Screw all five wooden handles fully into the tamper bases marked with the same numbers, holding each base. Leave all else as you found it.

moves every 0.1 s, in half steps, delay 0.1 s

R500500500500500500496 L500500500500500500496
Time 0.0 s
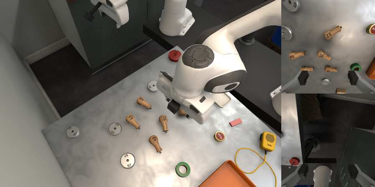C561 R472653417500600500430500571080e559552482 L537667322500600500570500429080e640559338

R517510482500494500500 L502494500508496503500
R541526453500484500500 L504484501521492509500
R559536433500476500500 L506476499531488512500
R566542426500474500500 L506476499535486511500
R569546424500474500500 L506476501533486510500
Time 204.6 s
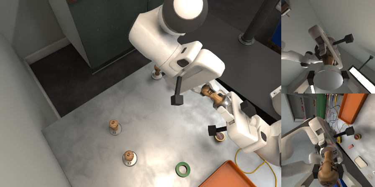C561 R555632318576544452463590523033e540556446 L561636314424456548473455415050e651557324

hold
hold
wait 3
L500496500
hold
hold
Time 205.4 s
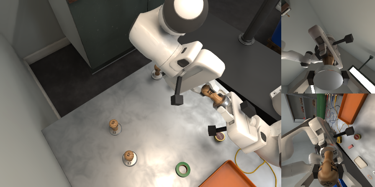C561 R555632318576544452463590523033e540556446 L561636314424456548472455415050e651557324

hold
L500498502498500500526
hold
hold
hold
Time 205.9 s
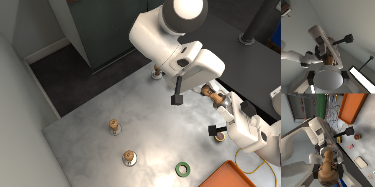C561 R555632318576544452463590523033e540556446 L561635314424456548472454415053e651557325

hold
hold
R496496501
R468492510500500502500
R437490518503500506500
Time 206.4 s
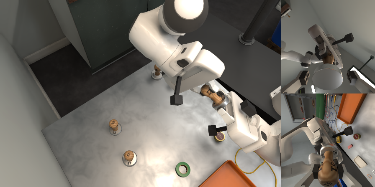C561 R554632319576545452462589524033e540556446 L561635314424457549472454416076e652557325

R411498516508500513500
R400510511514500518500
R395520504515500522500
R393526500513500522500 L500500500
R398532494513500522500
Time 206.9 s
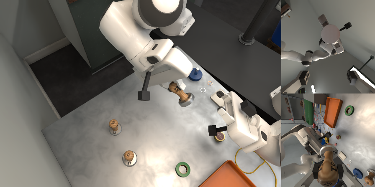C561 R526635322566563459447578534033e534557445 L561635314424457549472454416076e652557325

R396536492513500524500
R398536490513500524500
R400538491513502522500
R401540489513502522500
R401540487513500524500
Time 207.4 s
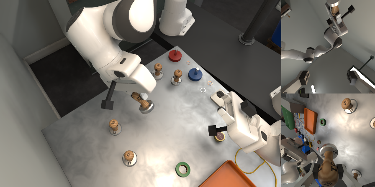C561 R500644320551579468433561543033e526562438 L561635314424457549472454416076e652557325

R403542487515500524500
R403542487515500522500
R403544487513500522500
R403544485513500524500
R405546485513500524500
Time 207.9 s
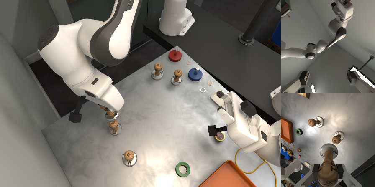C561 R470657317530594482421535550033e515577425 L561635314424457549472454416076e652557325

R405548485513502524500
R405552487513502524500
R411552486513500524500
R419556487511498522500
R429556488511500520500
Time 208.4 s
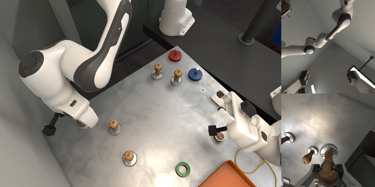C561 R447670314511599494416512553033e509592415 L561635314424457549472454416076e652557325

R449552491508500517500
R473544492504500513500
R488522496
hold
R500496500500500500500
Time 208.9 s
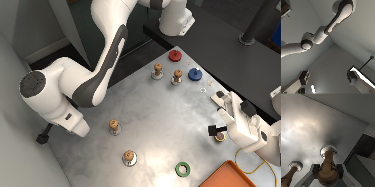C561 R437681313500600500416500554033e505608409 L561635314424457549472454416076e652557325

hold
R500502498
hold
hold
hold
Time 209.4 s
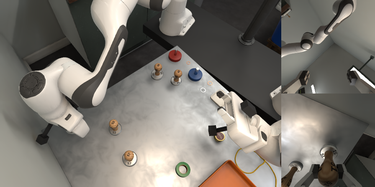C561 R437681312500600500416500554033e505609409 L561635314424457549472454416076e652557325

hold
hold
L500502500
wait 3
R502514502501500496500
R502530502499500492500
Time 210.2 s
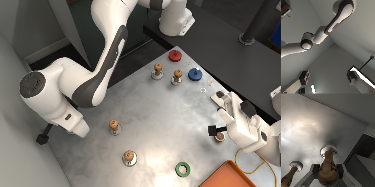C561 R437681312500600500416500554033e505609409 L561635314424457549472454416076e651557325

R500534502
R500522500498500498537
R502508498
R500502500500500500500
hold
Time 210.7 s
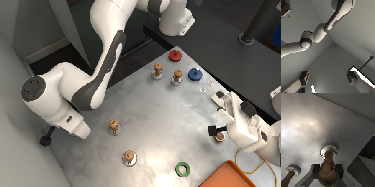C561 R437688313504600499416504554033e504613409 L561635314424457549472454416076e651557325

hold
hold
hold
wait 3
R500476500500500500510
R500450500
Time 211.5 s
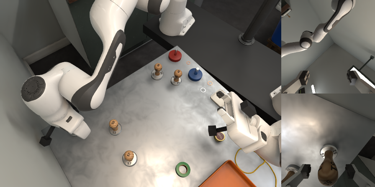C561 R437688313504600499416504554070e504613409 L561635314424457549472454416076e651557325

R500428500
R500428502
R500428502
R500434500
R500460500
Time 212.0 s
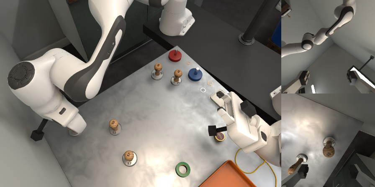C561 R437670313504600499416504554080e505606411 L561635314424457549472454416076e651557325

hold
hold
hold
hold
hold
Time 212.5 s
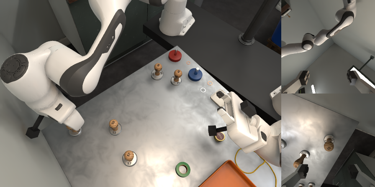C561 R437665313504600499416504554080e505606411 L561635314424457549472454416076e651557325

hold
hold
hold
hold
hold
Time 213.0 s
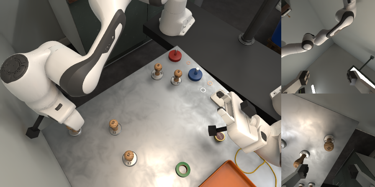C561 R437665313504600499416504554080e505606411 L561635314424457549472454416076e651557325

hold
hold
hold
hold
hold
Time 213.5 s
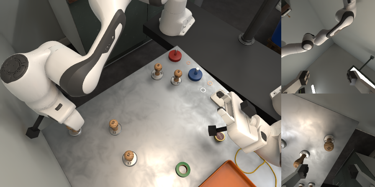C561 R437665313504600499416504554080e505606411 L561635314424457549472454416076e651557325

done
